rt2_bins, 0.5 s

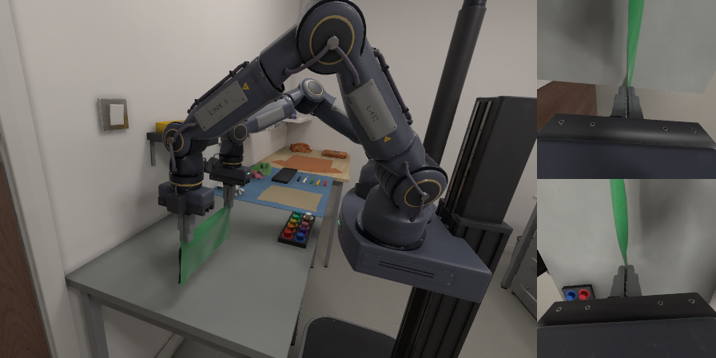R 507 148 168, 2 0 -100, 100 0 2, 2. L 508 357 169, 2 1 -100, -100 0 -2, 2. Base. Camera 200 780 480, 27 -91 -31, -95 -31 8

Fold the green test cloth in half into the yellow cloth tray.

0 124 90 171 128 110 128 252 124 91 171 127 111 128 250 128 128 128
